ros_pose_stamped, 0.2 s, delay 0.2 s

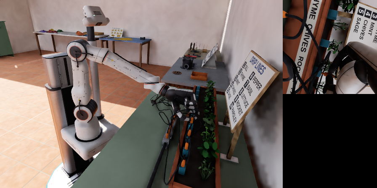R 620 254 961, 79 -43 -44, 49 87 2, 0, tips 24 53 155, 26 79 157, 9 64 89, -14 61 79, -31 60 72. Base. Camera 882 -432 1420, -60 68 -43, 74 67 3
pose: {position: {x: 0.6200, y: 0.2544, z: 0.9611}, orientation: {x: 0.222, y: 0.820, z: -0.125, w: 0.513}}
gripper: {position: 0.0000}
thumb: {thumb_x: 0.0243, thumb_y: 0.0533, thumb_z: 0.1548}
index: {index_x: 0.0259, index_y: 0.0794, index_z: 0.1567}
middle: {middle_x: 0.0091, middle_y: 0.0645, middle_z: 0.0891}
ring: {ring_x: -0.0142, ring_y: 0.0606, ring_z: 0.0790}
little: {little_x: -0.0312, little_y: 0.0598, little_z: 0.0719}
base: {forward: 0.0000, left: 0.0000, turn_left: 0.000}

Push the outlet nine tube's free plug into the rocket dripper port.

pose: {position: {x: 0.6203, y: 0.2536, z: 0.9589}, orientation: {x: 0.231, y: 0.818, z: -0.131, w: 0.511}}
thumb: {thumb_x: 0.0267, thumb_y: 0.0653, thumb_z: 0.1487}
index: {index_x: 0.0284, index_y: 0.0679, index_z: 0.1498}
middle: {middle_x: 0.0091, middle_y: 0.0645, middle_z: 0.0893}
ring: {ring_x: -0.0144, ring_y: 0.0610, ring_z: 0.0786}
little: {little_x: -0.0305, little_y: 0.0597, little_z: 0.0719}
base: {forward: -0.0002, left: 0.0001, turn_left: 0.000}
